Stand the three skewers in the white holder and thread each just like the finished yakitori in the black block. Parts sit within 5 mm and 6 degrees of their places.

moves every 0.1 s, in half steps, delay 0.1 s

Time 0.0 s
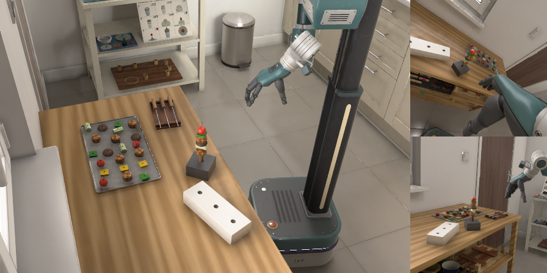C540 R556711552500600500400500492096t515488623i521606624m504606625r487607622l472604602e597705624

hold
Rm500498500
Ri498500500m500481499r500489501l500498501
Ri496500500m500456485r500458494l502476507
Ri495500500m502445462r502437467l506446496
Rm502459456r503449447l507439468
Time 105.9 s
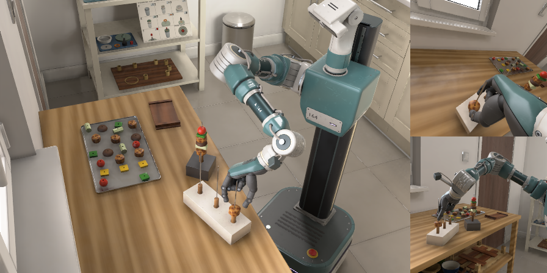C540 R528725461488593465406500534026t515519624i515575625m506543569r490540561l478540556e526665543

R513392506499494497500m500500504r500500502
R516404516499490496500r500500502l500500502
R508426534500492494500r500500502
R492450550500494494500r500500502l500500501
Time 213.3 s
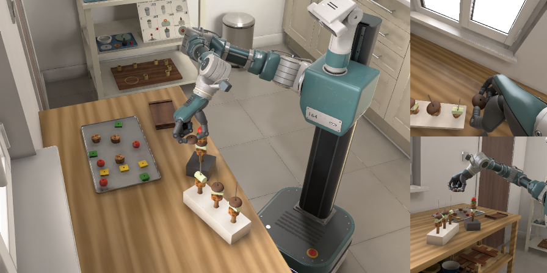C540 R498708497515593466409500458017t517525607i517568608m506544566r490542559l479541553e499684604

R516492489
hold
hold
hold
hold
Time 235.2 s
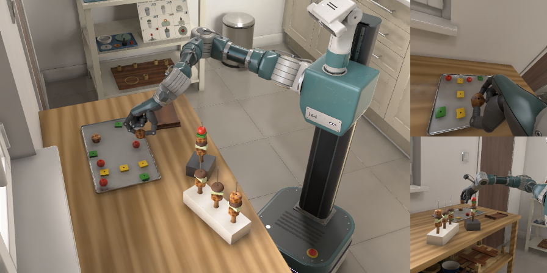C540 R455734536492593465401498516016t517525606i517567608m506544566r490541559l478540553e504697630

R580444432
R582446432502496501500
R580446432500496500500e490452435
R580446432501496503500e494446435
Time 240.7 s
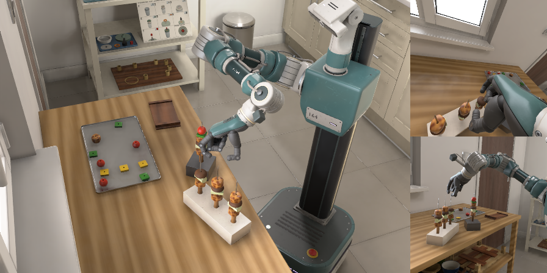C540 R516708482491594467401495514026t516519606i516575608m506543572r490541563l478540557e510666566

R430490565509482503500r500500502
R412500561508484501500e468530597
R402506560507484498500r500499501l501499501e473536599
R403504558505482497500r500499501e479540594
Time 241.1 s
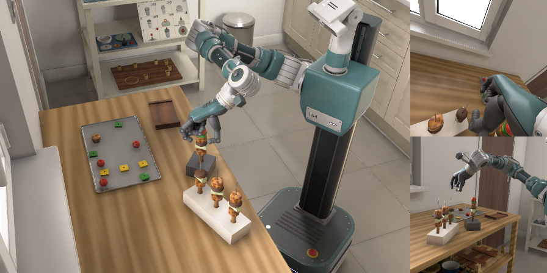C540 R500706495493595471400493501026t516519606i516575608m506543574r490541565l478540558e504669584

R400506559505482497500e483544587
R400506559506484500500r500500501l500499501e489542578
R400506559506484500500r500500501e494540568
R403506558507482498500e499536561
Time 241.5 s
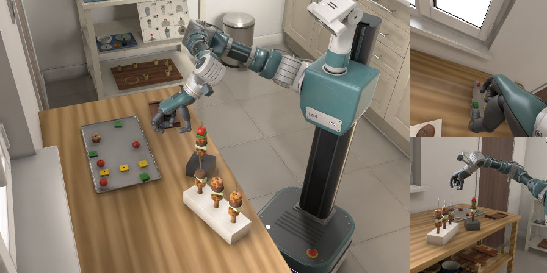C540 R479708507498596474401494488026t517519606i516575608m506544574r490540566l479539559e501677602

R403506558507482498500
R403504558506484500500
R404508559504484499500
R406514559504484499500
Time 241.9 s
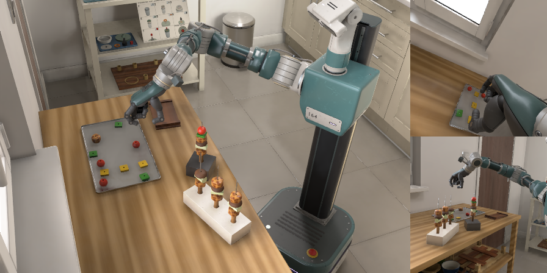C540 R458709519502597477403496476026t517519606i516575608m506544574r490540566l478539560e500684613

R414526562503488499500
R422538563498492499500e504524531
R430554565494494498500
R438564566493498496500
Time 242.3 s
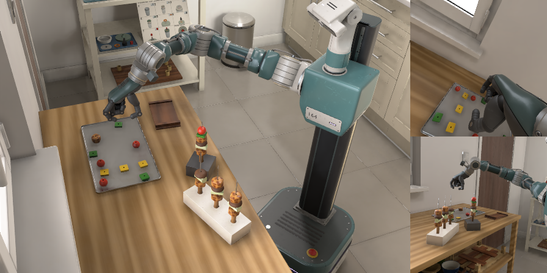C540 R440716532505597478405497468026t517519606i516575608m506544574r490540566l478539560e501689619

R442574567493500496500
R442576565493500496500
R442576565491500495500
R442574565491500495500
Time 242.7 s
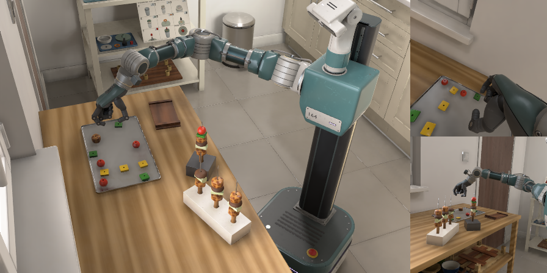C540 R427731545508596473405499467026t517519606i516575608m506544574r490540566l478539560e502696626

R442574565491502497500
R446572562491502497500
R458566551492500497500e491510484
R468556538494500498500e491508482
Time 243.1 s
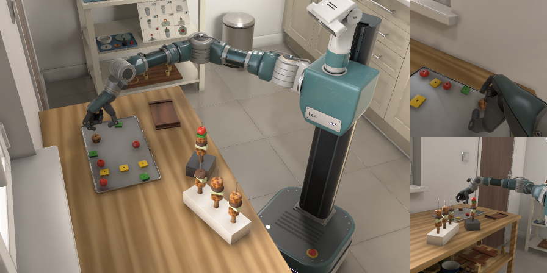C540 R413748559511593466405500468026t517519606i516575608m506544574r490540566l478539560e502702626

R482538521
R494526511
R501510503500500500500
hold
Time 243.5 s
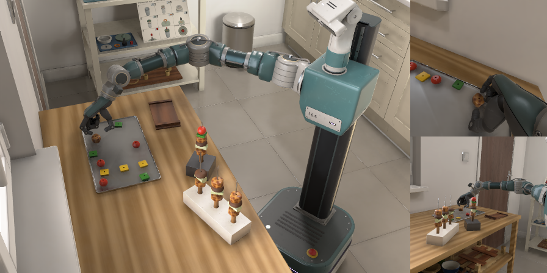C540 R410754562511593464405500469026t517519606i516575608m506544574r490540566l478539560e501703625

hold
R504496499
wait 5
R504496499
hold
hold
hold
R499500497
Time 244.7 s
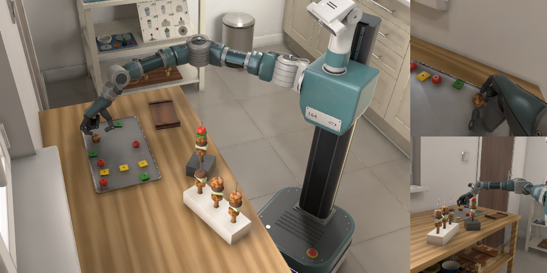C540 R410754562512593464405500469026t517519606i516575608m506544574r490540566l478539560e501703625

R494502498
R489510496
R488518498
R494522498
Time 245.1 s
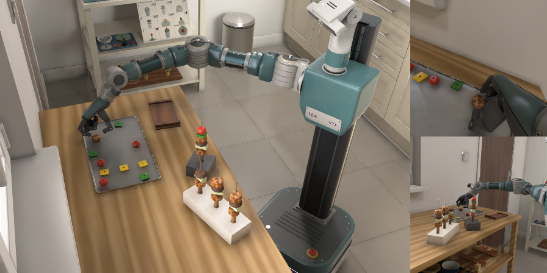C540 R408756561512593464405500469026t517519606i516575608m506544574r490540566l478539560e500703622

R500520500
R502514501
R504508499
hold
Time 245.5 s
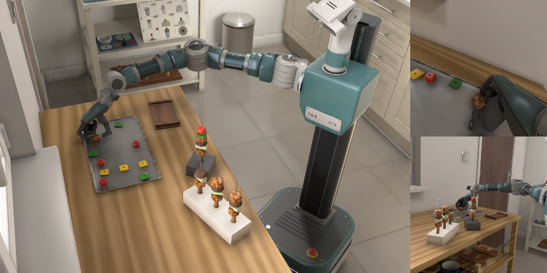C540 R407760561511593464405500469026t517519606i516575608m506544574r490540566l478539560e499705620

hold
Rm500500501
hold
Rt500503500i500497499
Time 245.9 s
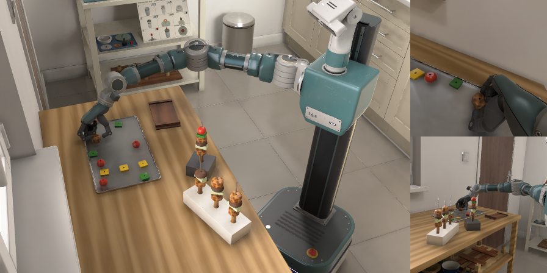C540 R407760561511593464405500469026t517519606i516575608m506543574r490540566l478539560e499705620

Rt500505500i501494500
R506498502i501495500
Ri500495500
Ri500495500
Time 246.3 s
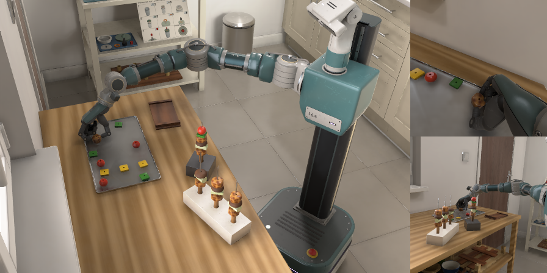C540 R407760561511593464405500469019t517523606i517570608m506543575r490540566l478539560e499705620

Rt500498500i500499500
Rt500501499i500498499m500500498r500500499l501501499
Rt500503499m500500497r500500497l501500497
Rt501505499i501496499m500500497l501500497
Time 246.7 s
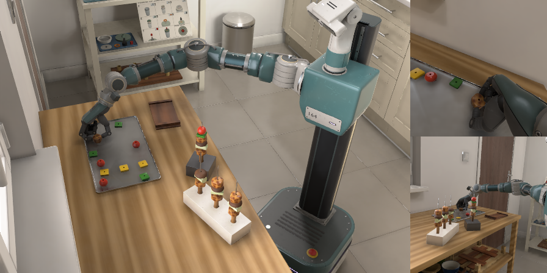C540 R407760561511593464405500469018t516523606i517568608m506544573r490540565l479539559e500705620

R504496499m500500497r500500497l501500497
Rm500500497r500500497l501500497
R504488499t500503499i501496498m500500497r500500497
R504480499m500500497r500500497l500501498
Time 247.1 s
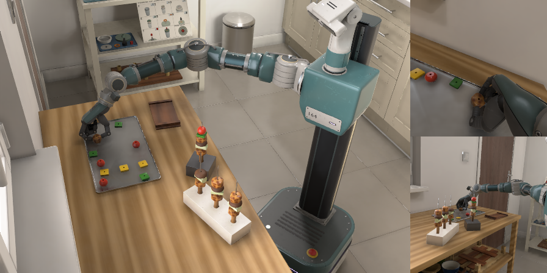C540 R407760561511593465405500469016t517524606i518567608m506544570r490540562l479539555e500705620

R513466494
R524454485500498500500m500500497r500501498l500501499
R546448471
R565448456500498500500
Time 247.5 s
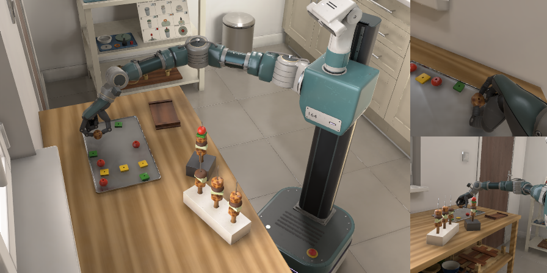C540 R410753559512593464405500468016t517525606i518568608m506544566r490541559l479540554e500703622

R579448446500498500500
R585450440500496500500
R589452437499496502500
R591452436
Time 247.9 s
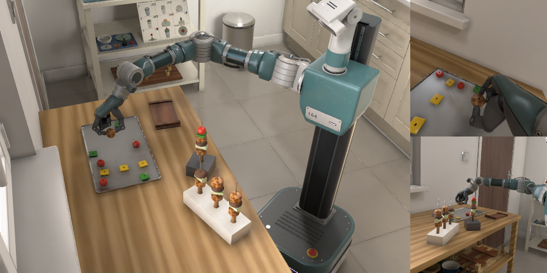C540 R426743548512593465406500466016t517525606i518568608m506544565r490541559l479540553e503701630

R591452436500496500500e503488503
R591452436e499484496
R591452437500496500500e497484491
R591452437i500495499m500501500r499501499l500501499e494484485
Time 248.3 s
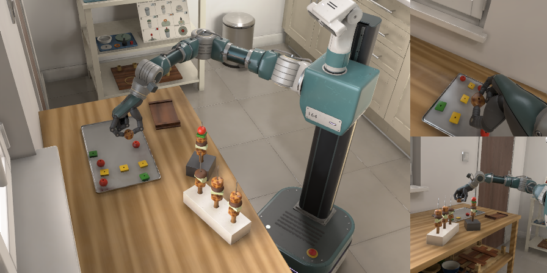C540 R445733535513593465407500464016t517525606i518568608m506544565r490541559l479540553e504699631

R589452437498496499500e492484480
R589452435e490480473
R591454437500496500500e490472467
R591452436500496500500
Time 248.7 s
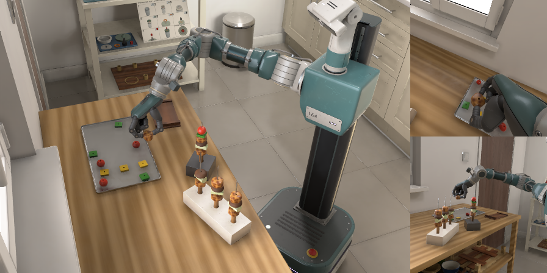C540 R463724522514593465408500462016t517525606i517568608m506544565r490542558l478541553e503696627

R591452436500496500500
R591452437500496500500
R591452437500496500500
R589454437498496499500e496456444
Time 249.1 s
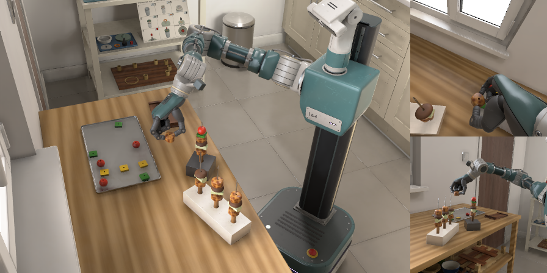C540 R484713507515593466409500459016t517525606i517568608m506545565r490542558l478541552e500687615

R583456441498496499500e500454443
R574460449500496500500e503458448
R557472462
R538482475500498500500
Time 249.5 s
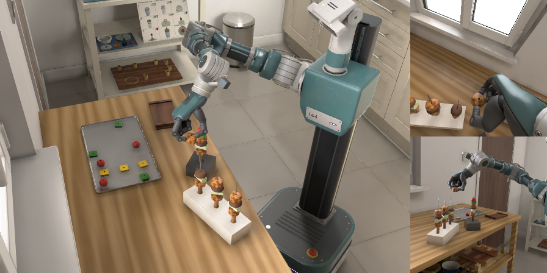C540 R498706497516593466410500457016t517525606i517568608m506545565r490542558l478541552e500679606

R518490489
hold
hold
hold
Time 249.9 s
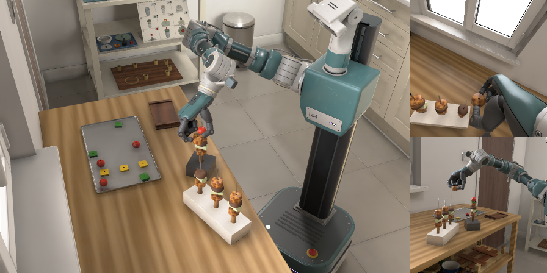C540 R501705495516593466410500456016t517525606i517568608m506545565r490542558l478541552e501677602

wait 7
R502500501
hold
hold
hold
R506500494t498502499i501495498
R509500486
R513500475
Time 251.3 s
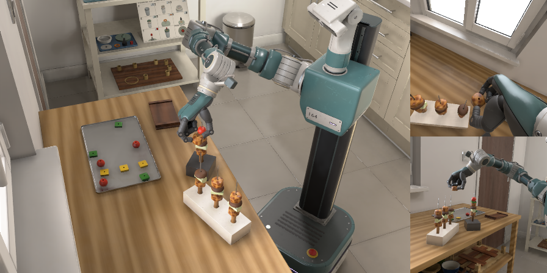C540 R501705495516593466410500456016t517525606i517568608m506545565r490542558l478541552e501677602

R514500471
R515506475
R510510484
R506514494
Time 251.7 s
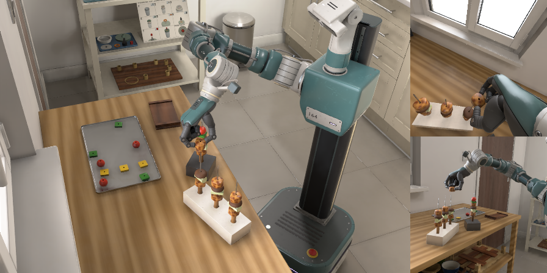C540 R503705490516593467410500456016t516525607i517568608m506545565r490542558l478541552e501676596

R503518499
R504528501
R504540501
R504554501e494518506
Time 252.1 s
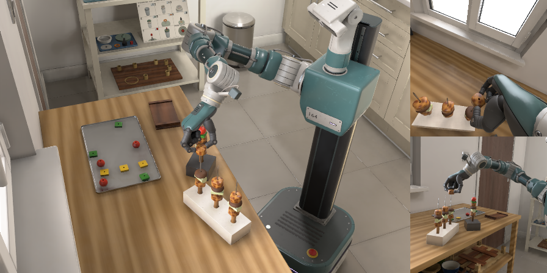C540 R503710489516593467410500456016t516525607i517568608m506545565r490542558l478541552e500677596

R504566501e494520506
R504562501
R502552501
R502534501
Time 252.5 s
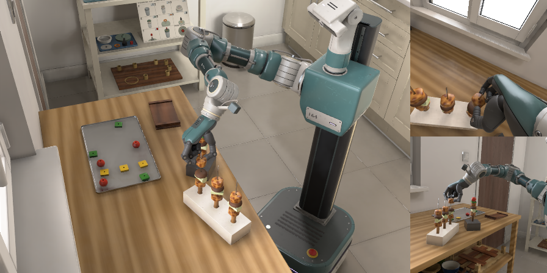C540 R504722489516593467410500457016t516525607i517568608m506545565r490542558l478541552e499681596

R502518501
R504506501
Rt501502499
hold
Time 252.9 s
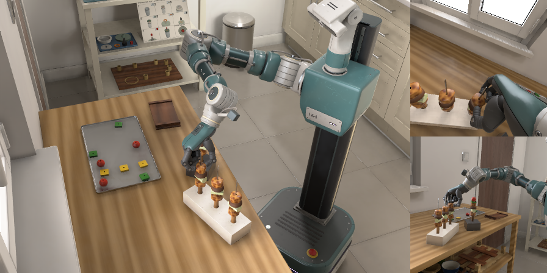C540 R503727489516593466410500457016t516525607i517568608m506545565r490542558l478541552e498683596

hold
Rt500501499i501498499
R503500499t499500500i500500501
Rt499499500i500501500
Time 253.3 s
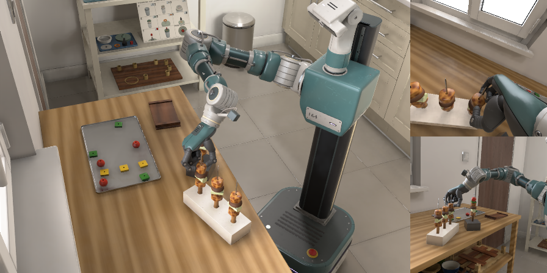C540 R503727489516593467410500457016t517525607i517568608m506545565r490542558l478541552e498683596

R502498501t499498500i499501500
R502486501t499497500i499502499
R502472501t500497500i500503499
R502452501t500495500i500505499m500499503r500500502l500499502
